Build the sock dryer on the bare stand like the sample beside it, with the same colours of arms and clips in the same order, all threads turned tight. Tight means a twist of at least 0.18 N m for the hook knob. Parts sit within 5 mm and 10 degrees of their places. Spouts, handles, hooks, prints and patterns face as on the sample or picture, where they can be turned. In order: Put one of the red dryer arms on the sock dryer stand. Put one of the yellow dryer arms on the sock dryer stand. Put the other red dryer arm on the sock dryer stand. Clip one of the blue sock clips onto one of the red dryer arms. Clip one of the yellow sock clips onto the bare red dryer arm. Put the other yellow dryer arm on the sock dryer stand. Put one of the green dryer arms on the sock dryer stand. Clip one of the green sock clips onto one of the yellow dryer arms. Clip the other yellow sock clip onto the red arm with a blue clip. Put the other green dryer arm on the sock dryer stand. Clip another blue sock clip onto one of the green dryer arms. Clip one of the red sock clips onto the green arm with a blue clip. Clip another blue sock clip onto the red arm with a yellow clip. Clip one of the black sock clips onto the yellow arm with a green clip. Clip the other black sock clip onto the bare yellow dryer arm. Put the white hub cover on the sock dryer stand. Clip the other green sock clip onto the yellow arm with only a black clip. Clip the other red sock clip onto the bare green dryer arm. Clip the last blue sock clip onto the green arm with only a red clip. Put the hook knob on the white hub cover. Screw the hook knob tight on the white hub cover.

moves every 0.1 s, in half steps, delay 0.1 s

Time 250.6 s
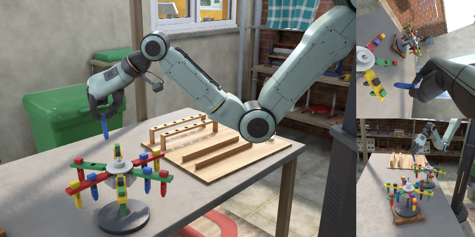C520 R443576472470584544412493453002t521540648i522569651m508554575r486552567e554580460

R500484463513466510500t501513497i502488496
R500486463512468511500t501514496i502486495
R502488465509468511500t501516495i503483494
R502490465509466511500t501518494i503481493
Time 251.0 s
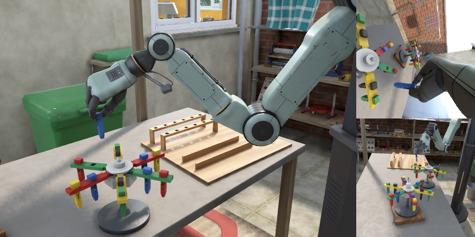C520 R443572465454578543425493434002t521541649i521569650m508554575r486552567e556581459

R500494466510466512500t502520493i504480492
R500498466509466514500
R500508466507466512500
R501520467507468512500
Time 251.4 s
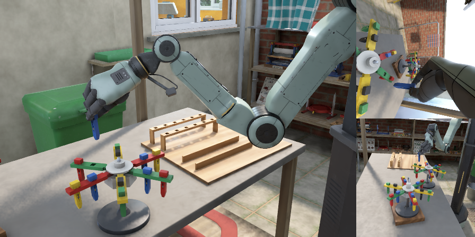C520 R442570456437569535446493416001t521541649i523569650m508554575r486552567e559583459

R500540472506472513500
R501558476503476510500
R501554486501486507500
R500538497t501513496i500485495
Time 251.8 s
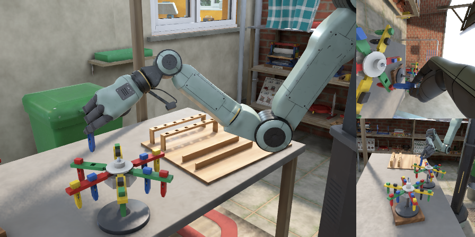C520 R441580449424561522467494406001t521541649i523569651m508554575r486552567e566587460

R501520502500498500500t501508498i500490497
hold
hold
hold
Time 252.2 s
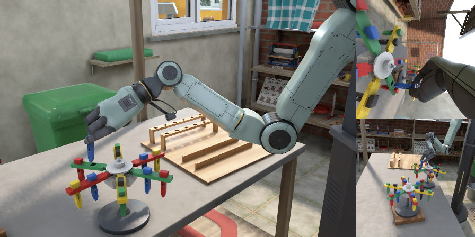C520 R441584449424561521469494405002t521540649i522569651m508554575r486552567e567587460

hold
R499500498499498496500
R499500498496498493500
R498502501495496491500
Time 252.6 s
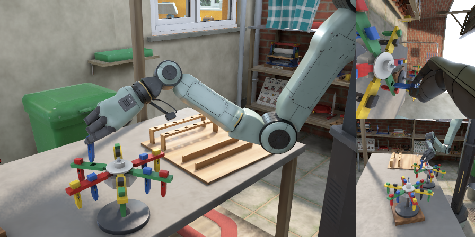C520 R441584448425563520469493405002t521540649i522569651m508554575r486552567e566586460

R500504503495494488500
R498508501
R500516500499500496500
R502524499
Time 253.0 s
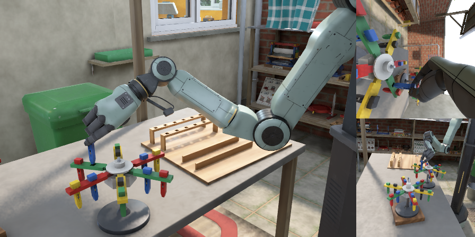C520 R441585448428567516471493404002t521540649i522569651m508554575r486552567e563585461

R500530500
R501542502
R501548502
R501544502
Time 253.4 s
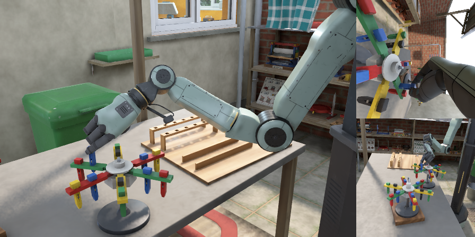C520 R441592448429568516471493405002t521540649i522569651m508554575r486552567e566586461

R501536502t501507498i501493497
R500524500t500502499i500497499
R500510500t500499500i500501500
hold
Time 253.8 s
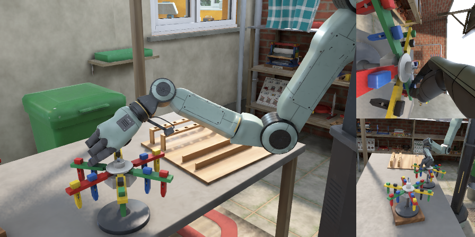C520 R441600449429568516471493405003t521540649i522569650m508554575r486552567e568588460

Rt500499500i500501500
Ri500501500
Rt501497500i500503500
Rt500494500i499507500m500499503r500498503
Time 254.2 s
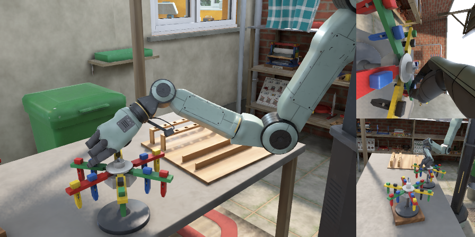C520 R441601449429568516471493405005t520538649i522571651m508554575r486552567e569588460

Rt500495500m500499505r501497507
Rt499498500m500499510r501497508
Rt499501500i499501500r501498508
R500496500t499502500m500500504r500499506
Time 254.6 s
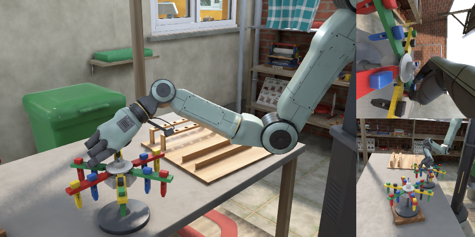C520 R441601449429568516471493405013t520533649i521578651m508553581r487549573e569588460

R500484500m500500503r500500504e500484500
R500470500e500468500
R502458499m499500503e500460500
R502448499m499500503e497458500
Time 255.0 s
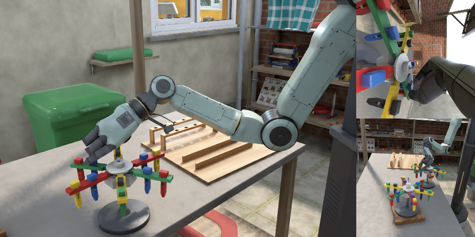C520 R441597449429568516471493405011t520535649i520578651m508552587r487548579e568584460

R500450500e496458501
R500458500e498460501
R500462500e501460502
R500460500e501460502
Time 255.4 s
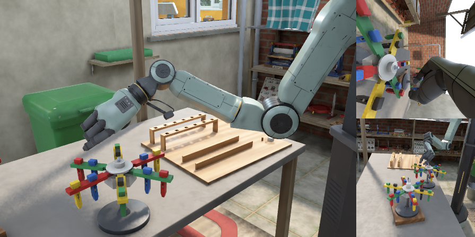C520 R441587448429568516471493405011t519535649i520578651m508552589r487548579e568575460

R500460500e500460500
R500462500e500460500
R500462500e501460502
R501464502e501460502
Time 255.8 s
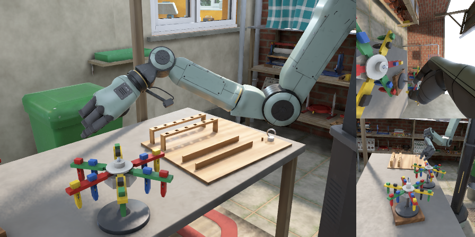C520 R441578448429568516471493405011t519535649i520578651m508552589r487548579e568566460

R501474502e504464502
hold
hold
R500500500
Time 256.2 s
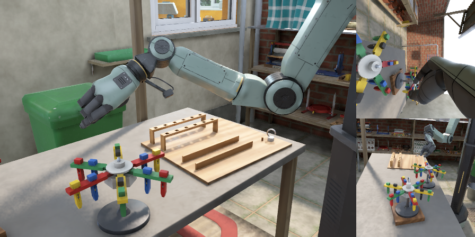C520 R441572449429568516471493405011t519535649i520578651m508552589r487548579e569559460

hold
hold
R508500506500504500500
R517504517499510498500
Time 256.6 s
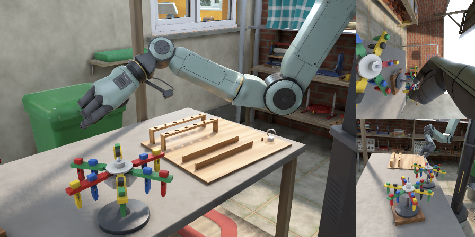C520 R441572449429568516471493405011t519535649i520578651m508552589r487548579e569559460

R530508532497520497500t500496500i500503499
R541510546499528496500t500494500i499506499
R548514554499532496500
R552516558499536496500
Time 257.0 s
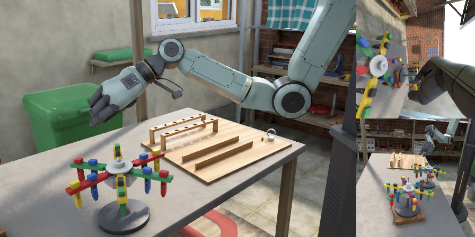C520 R448574456433570525458493410015t519532649i520580650m508552590r487548579e576562460

R550516560499536496500
R552516561499536496500
R556516563498536494500
R557518565496536495500
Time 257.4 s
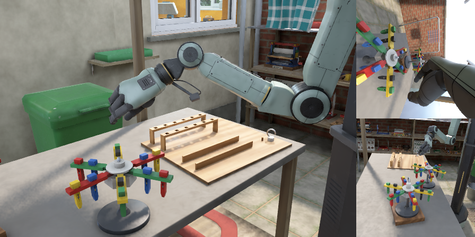C520 R460578470445573541435493425020t519529649i520583650m508552590r487548579e588566459

R561520569496536495500
R565520571495536494500
R568520571494534492500
R568522571494532492500
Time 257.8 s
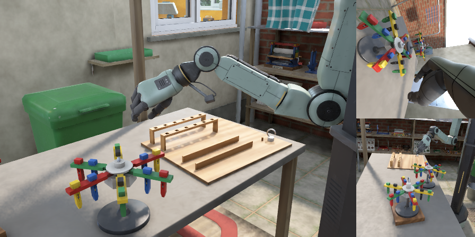C520 R475582485460577551416493446020t519529649i520584650m508552590r487548579e599567458

R571522571492530494500
R572522570489528493500
R572522570489524493500
R575524570489522493500
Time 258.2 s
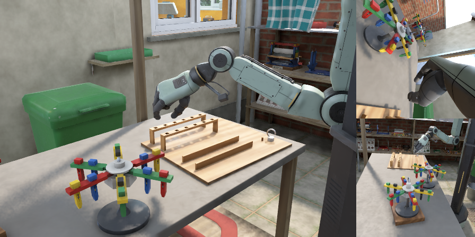C520 R491587501476582552406493466020t519529649i520584650m508552590r487548579e608568456

R576524569486520493500
R577524566486518493500
R579524566485514494500
R579524566485512494500
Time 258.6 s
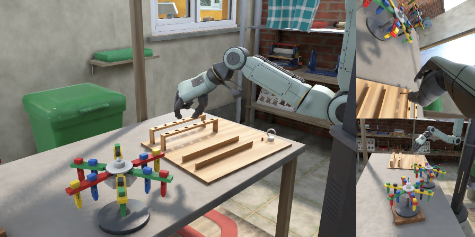C520 R509593516487588546402495482020t519529649i520584650m508552590r487548579e613568453

R578524562485510494500
R577526561483508496500
R579524559482504494500
R579524559482502494500
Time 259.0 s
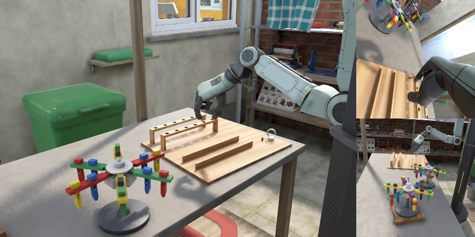C520 R527599529492594534401495490020t519529649i520584650m508552590r487548579e613568452

R581526560481500495500
R584526560479496494500
R586526558478494492500
R587526557476490494500
